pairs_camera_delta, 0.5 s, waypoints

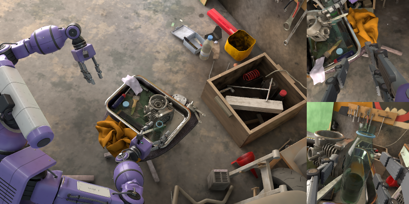R 23 141 1793, 62 -53 57, 76 59 -28, 87. L -291 -123 1811, 34 85 40, -79 49 -38, 44. Camera 2062, 9 -52 -85

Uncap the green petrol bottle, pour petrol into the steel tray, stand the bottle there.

R: position x=-13 y=+11 z=-12 rotation rx=+0.2 ry=+0.0 rz=+0.2 grip=+3
